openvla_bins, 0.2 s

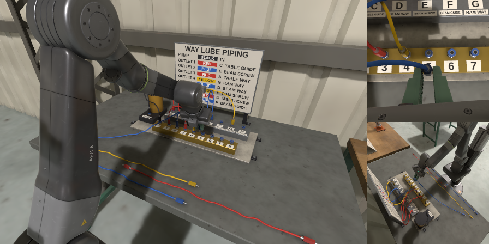R 67 19 807, 22 49 85, 92 18 -34, 13. Base. Camera 1356, 0 -85 -53

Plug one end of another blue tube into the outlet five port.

134 128 140 138 133 136 1 128 128 128
